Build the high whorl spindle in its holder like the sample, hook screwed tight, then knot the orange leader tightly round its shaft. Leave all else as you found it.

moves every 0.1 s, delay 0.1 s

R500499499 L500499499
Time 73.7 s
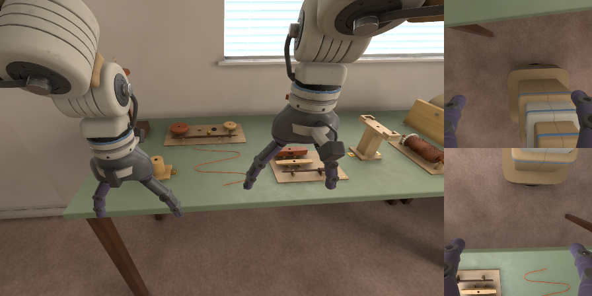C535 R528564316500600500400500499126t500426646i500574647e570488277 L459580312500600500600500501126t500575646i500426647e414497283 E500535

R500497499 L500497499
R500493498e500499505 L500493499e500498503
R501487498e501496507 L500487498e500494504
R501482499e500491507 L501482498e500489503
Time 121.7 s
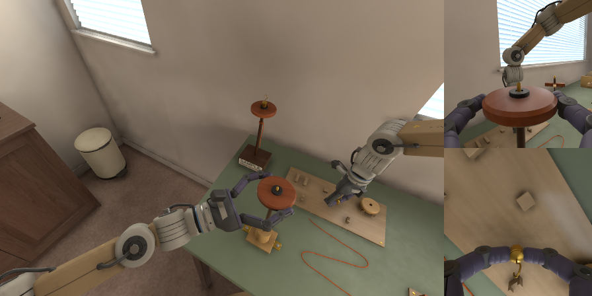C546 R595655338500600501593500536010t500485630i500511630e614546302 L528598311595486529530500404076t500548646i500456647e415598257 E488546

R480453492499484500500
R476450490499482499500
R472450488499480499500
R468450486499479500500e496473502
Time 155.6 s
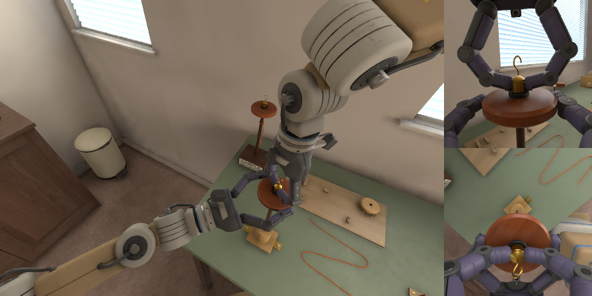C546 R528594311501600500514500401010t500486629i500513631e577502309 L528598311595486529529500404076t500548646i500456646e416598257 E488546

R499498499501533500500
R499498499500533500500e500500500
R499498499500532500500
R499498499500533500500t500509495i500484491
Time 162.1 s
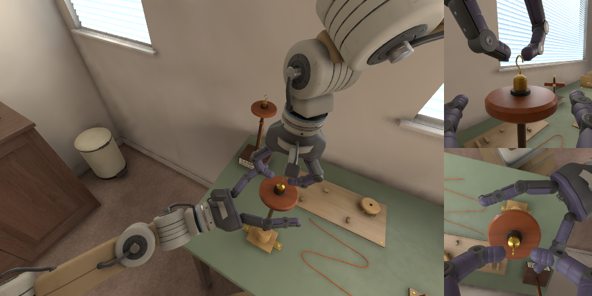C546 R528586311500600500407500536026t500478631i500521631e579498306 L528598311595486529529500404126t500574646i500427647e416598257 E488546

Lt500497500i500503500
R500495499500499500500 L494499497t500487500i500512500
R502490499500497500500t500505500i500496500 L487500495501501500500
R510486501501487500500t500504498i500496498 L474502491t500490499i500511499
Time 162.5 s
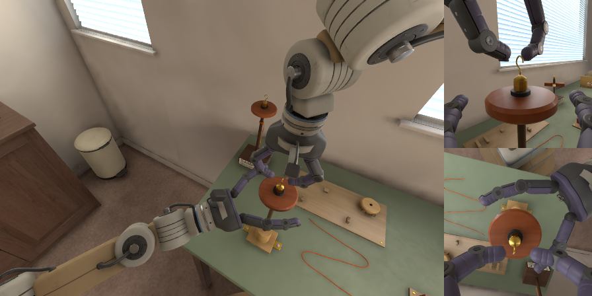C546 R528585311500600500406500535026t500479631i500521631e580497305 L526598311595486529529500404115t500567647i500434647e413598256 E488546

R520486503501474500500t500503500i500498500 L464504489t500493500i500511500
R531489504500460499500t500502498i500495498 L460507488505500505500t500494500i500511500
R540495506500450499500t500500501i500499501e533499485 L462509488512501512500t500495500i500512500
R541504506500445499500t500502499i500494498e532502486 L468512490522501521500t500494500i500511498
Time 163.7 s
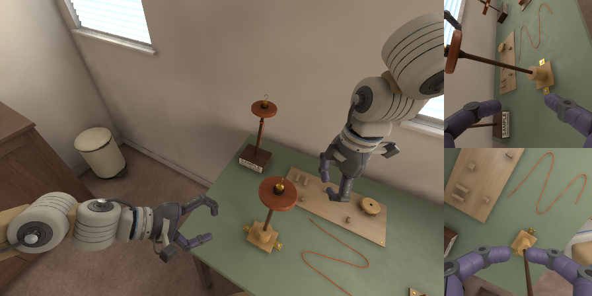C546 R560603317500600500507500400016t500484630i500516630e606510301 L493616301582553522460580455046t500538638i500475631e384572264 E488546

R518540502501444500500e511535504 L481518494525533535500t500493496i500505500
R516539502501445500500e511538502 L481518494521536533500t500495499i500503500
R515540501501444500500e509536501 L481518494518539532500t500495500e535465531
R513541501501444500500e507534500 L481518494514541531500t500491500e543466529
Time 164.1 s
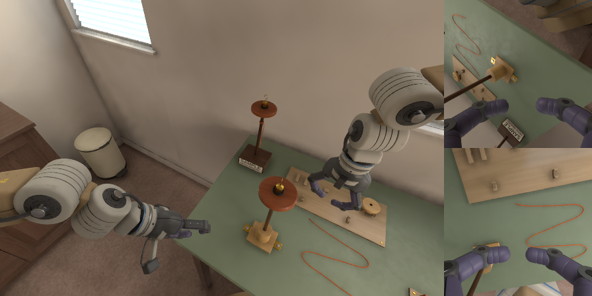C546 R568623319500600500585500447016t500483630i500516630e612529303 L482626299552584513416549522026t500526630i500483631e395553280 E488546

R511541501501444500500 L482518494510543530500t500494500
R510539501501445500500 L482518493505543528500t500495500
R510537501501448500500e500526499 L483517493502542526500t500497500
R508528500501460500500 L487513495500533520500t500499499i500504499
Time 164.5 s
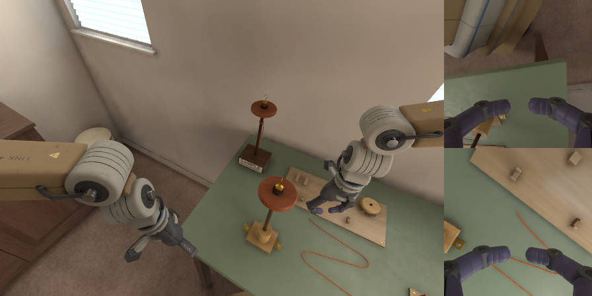C546 R573642320500600500597500525016t500483630i500516630e612541303 L473635296517598503436509577018t500519630i500484631e415544288 E488546

R505519500501473500500 L491509496500522514500t500499500i500500501
R502509500501485500500 L495504497500512507500t500499500i500499500
R499501499
L499499498
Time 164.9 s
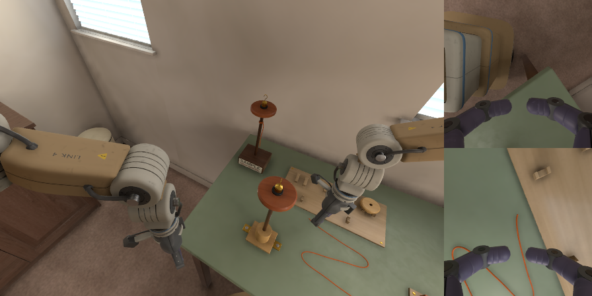C546 R575650320501600500582499557016t500483630i500516630e612544303 L469639295500600500461500592016t500517630i500485631e422543290 E488546

R499498499500500500500
hold
hold
hold
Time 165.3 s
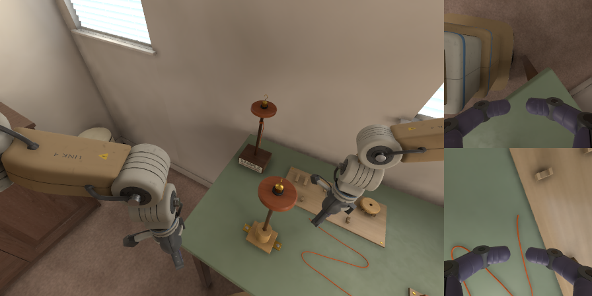C546 R575649320501600500582499557016t500483630i500516630e612544303 L469639295500600500461500592016t500517630i500484630e422543290 E488546

R499504498t500501500i500499500
R499512499t500504499i500495498
R500521499500500501500t500502499i500498499
R500526499t500504499i500495498
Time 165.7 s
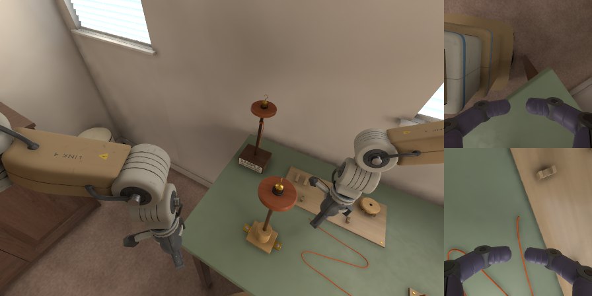C546 R575655320500600500582500557011t500486629i500513629e611547304 L469639295500600500460500592016t500517630i500484630e423543290 E488546

R500523499t500499501i500501501
R500516499
R500509499
R499504499
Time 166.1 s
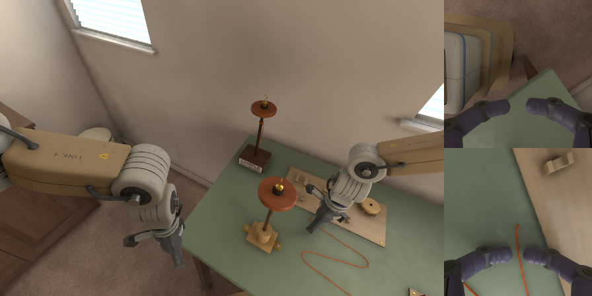C546 R575663320500600500582500557012t500485630i500514630e609552305 L469639295500600500460500592016t500517630i500484630e422543290 E488546

hold
Ri500501501
hold
Rt500505500i500496501
hold
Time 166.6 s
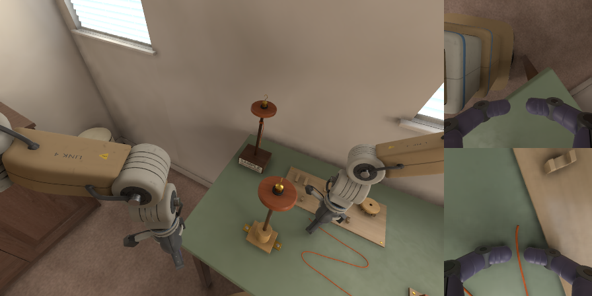C546 R575664320500600501582500557011t500486630i500514630e609552305 L469639295500600500460500592016t500517630i500484630e423543290 E488546

Rt500505500i500496500
Rt500504500i500495500
Rt500503500i500495500
R500499498t500503500i500495500
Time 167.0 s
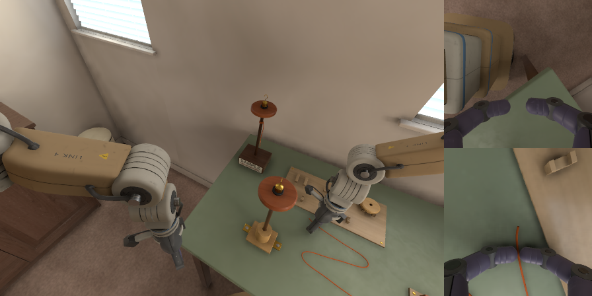C546 R575664320500600500582500557000t500492630i500508630e609552305 L469639295500600500460500592016t500517630i500484630e423543290 E488546

Rt500499500i500499500
Rt500504497i500493496
Rt500509494i500485490
Rt500513491i500481486
Rt500512492i500482487
hold
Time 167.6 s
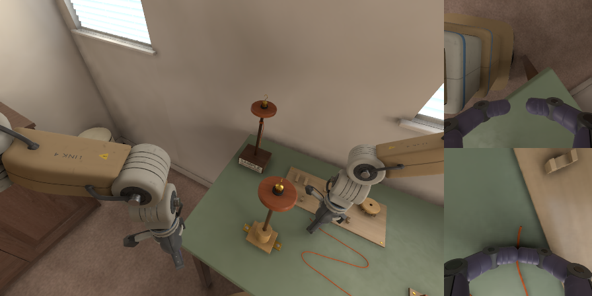C546 R575664320499600500582500557000t500493629i500505630e609552305 L469639295500600500460500592016t500517630i500484630e422543290 E488546

Rt500512492
Ri500481487
hold
R499496499
R499493499t500513491i500481486
R500487498500502500500
R502481497500505500500
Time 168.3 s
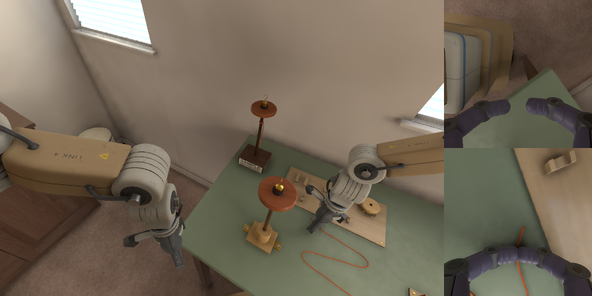C546 R575662320500600500582500557000t500494630i500505630e610551304 L469639295500600500460500592016t500517630i500484630e422543290 E488546

R508477493502513500500
R514476488504524500500
R520478484505533500500
R525478480505540501500
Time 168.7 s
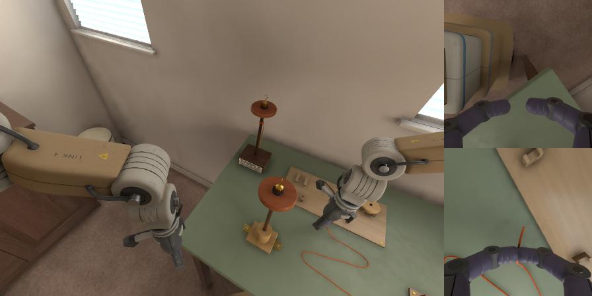C546 R580653317500600504594499534000t500494630i500505630e620546296 L469639295500600500460500592016t500517630i500484630e422543290 E488546

R527478479506543502500
R527479479507544503500
R527479478507544503500
R526479479507543504500
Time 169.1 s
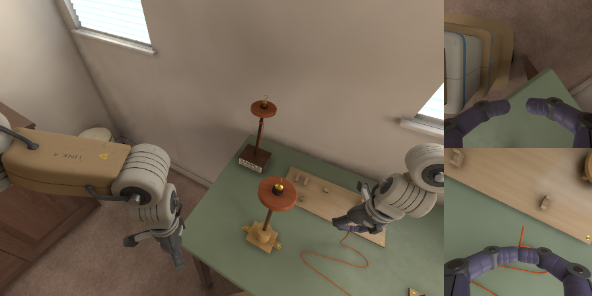C546 R592644308501599514596503471000t500494630i500505630e632543277 L469639295500600500460500592016t500517630i500484630e422543290 E488546

R526479479507543506500
R526479480507543507500
R527479479507544508500
R527480479508543509500e502498434
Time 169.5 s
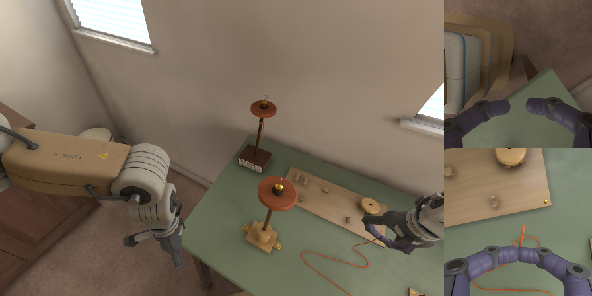C546 R603635300504597522558516420000t500494630i500505630e639541252 L469639295500600500460500592016t500517630i500484630e422543290 E488546

R526480479508541509500e497500434
R525480479508540510500i500480486
R520483483507532509500
R515488488505523506500
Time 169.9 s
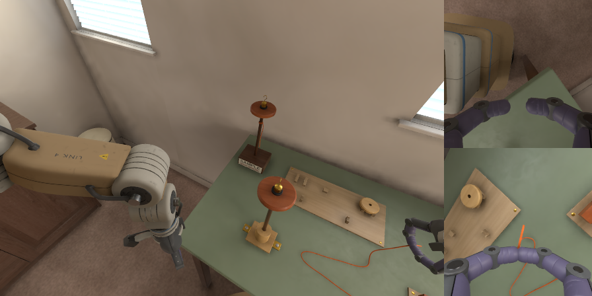C546 R614628292505595531500531405000t500494630i500505630e636541225 L469639296500600500460500592016t500517630i500484630e422543290 E488546

R508493493503513503500i500480485
R503496497501505501500
hold
hold
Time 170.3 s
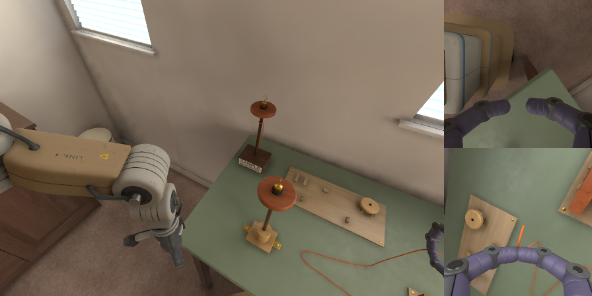C546 R618626290507594533482534408000t500494630i500505631e634540221 L469639296500600500460500592016t500517630i500484630e422543290 E488546

hold
hold
hold
R498499500
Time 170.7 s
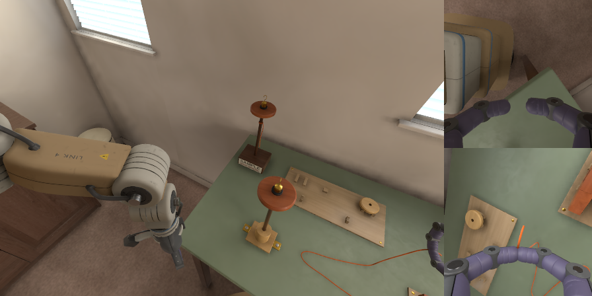C546 R618626290507594533483534408000t500494630i500505631e634540221 L469639296500600500460500592016t500517630i500484630e422543290 E488546

R496499502 B499499498
R495498503 B499498496
R495498504500499500500 B498498495
R493499506 L500499499 B498497494
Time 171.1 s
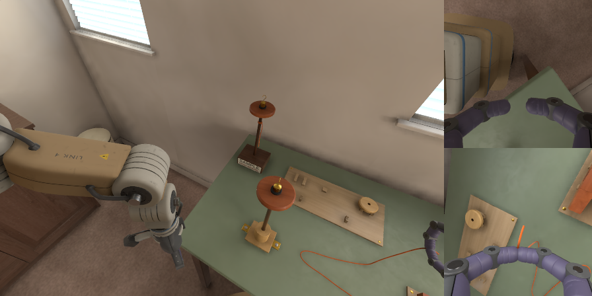C546 R617626291507594533483534407000t500494630i500505631e635540223 L469639296500600500460500592016t500517630i500484630e422543290 E488546

R491499507500498500500 B497496493
R491498508500498500500 B497496492
R489498509500498500500 B496495490
R487498510500498500500e505505522 B495494489
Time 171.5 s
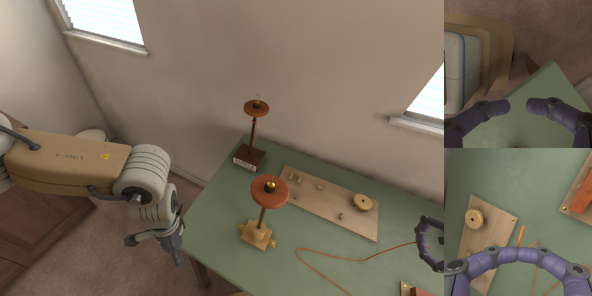C546 R613626295506594533485534407000t500494630i500505631e638540230 L469639296500600500460500592016t500517630i500484630e423543290 E488546

R487499511500497500500e504504524 B495494488
R485498513501497500500e504501527 B495494486
R483498514501497500500e503500530 B495493486
R481498515500497500500e503502534 B494492485
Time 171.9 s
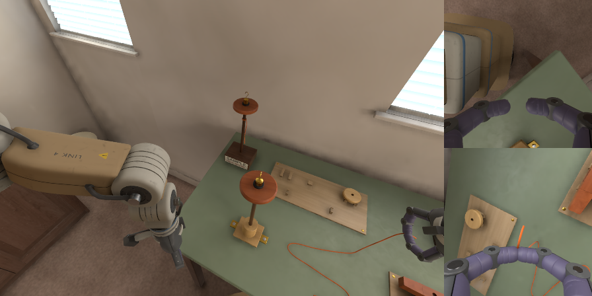C546 R607624301504594534489534407000t500494630i500505631e639539241 L469638296500600500460500592016t500517630i500484630e423542290 E488546

R481498515500497500500 B493492483
R479498517500496500500 B493491482
R478499516500496500500 B493491482
R477499517500496500500 B493491481
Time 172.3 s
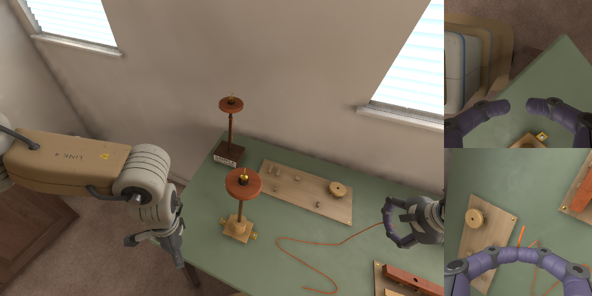C546 R599625308503594534494534406000t500494630i500505631e639541257 L469639296500600500460500592016t500517630i500484630e423543290 E488546

R475498518500496500500 B492490479
R474498518500496500500 B491489479
R474499518500495500500 B491489479
R472498518501495500500 B492489478
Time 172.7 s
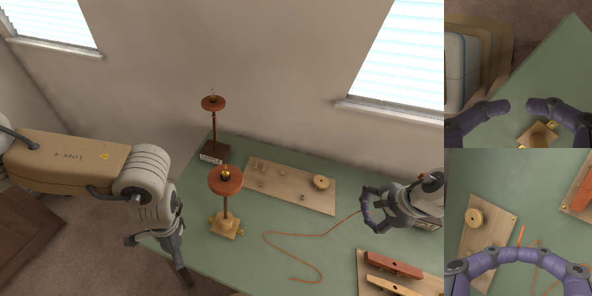C546 R588625316500594534500534406000t500494630i500505631e634541274 L469639295500600500460500592016t500517630i500484630e424543290 E488546

R470498518501496500500 B491489477
R470498518500496500500 B491489477
R468498518500495500500 B490488476
R468498517500495500500 B490488475
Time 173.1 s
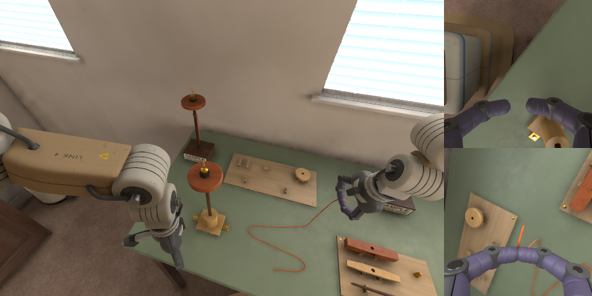C546 R576625324498594534506534406000t500494630i500505631e625542290 L469639295500600500460500592016t500517630i500484630e424543290 E488546

R468498517500495500500e473499530 B490488475
R467498517500495500500e472498528 B491488475
R465498517501494501500e472497524 B490487475
R466498515501494501500e473499521 B490488475
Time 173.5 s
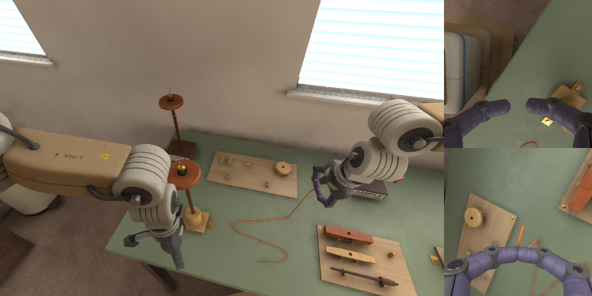C546 R562625332496594533513534407000t500494630i500505631e614541302 L469639295500600500460500592016t500517630i500484630e424543290 E488546

R466498514500495500500e471501521 Le502499500 B490488475
R465498514500495500500e470500519 B490488475
R464498514501495500500e469501517 B490487475
R466500513501495500500e471502515 B490487475
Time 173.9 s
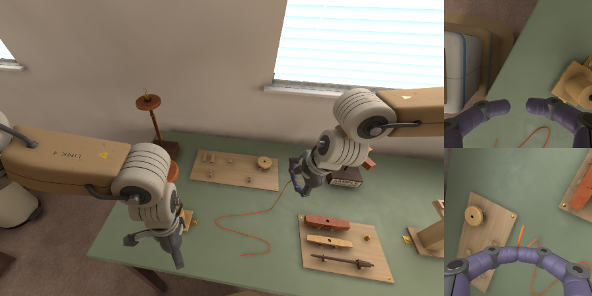C546 R547625339493594533521534408000t500494630i500505631e601541311 L469639295500600500460500592016t500517630i500484630e424543290 E488546

R465498513500495500500e470500514 B490488475
R466498511500495500500e470503511 B491489476
R465497510501495501500e472502509 B491488477
R466498509501495501500e471501507 B491488477
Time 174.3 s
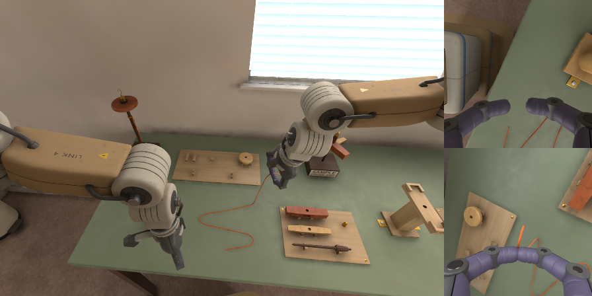C546 R532625345491594532527534410000t500494630i500505631e588541316 L469639295500600500460500592016t500517630i500484630e424543290 E488546

R469499508500495500500 B491489477
R468497508500496500500 B491489477
R468499506500496500500 B492489479
R470498506501496500500 B492490480
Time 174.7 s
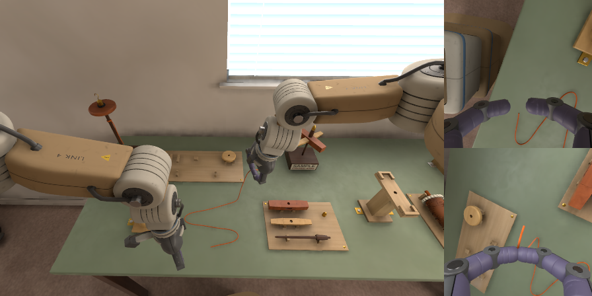C546 R518626349488594531533533412000t500494630i500505631e575542319 L469640295500600500460500592016t500517630i500484630e424543290 E488546

R470498506501496500500 B492490480
R472498505501496501500 B493491481
R473498504500496501500 B493491482
R474499504500496500500 B493491482
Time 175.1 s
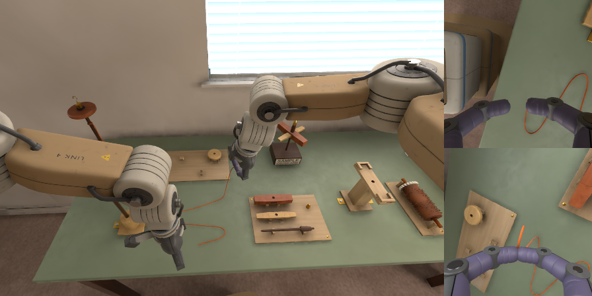C546 R506626352486594531539534414000t500494630i500505631e564542319 L469639295500600500460500592016t500517630i500484630e424543290 E488546

R476498503501497500500 B493492484
R478498502501497500500 B494493485
R478498502500497500500 B495493486
R481499502500497500500 B495494487
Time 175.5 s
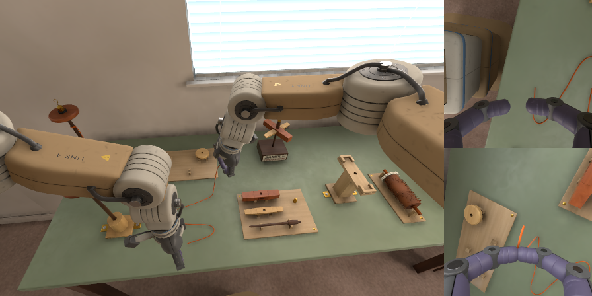C546 R497626353485594530542534416000t500494630i500505631e556543319 L469639295500600500460500592016t500517630i500484630e423543290 E488546

R483499501 B495494488
R485498500501498500500 B496495489
R486498500 B497495490
R488498500500498501500 B497496492
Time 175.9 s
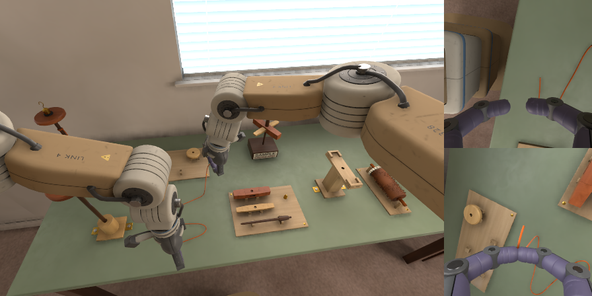C546 R488626355484594530546534418000t500494630i500505631e547543317 L469639295500600500460500592016t500517630i500484630e424543290 E488546

R490499500 B497496493
R492498500501499500500 B498497494
R494498499 B498498496
R496499499 B499499498
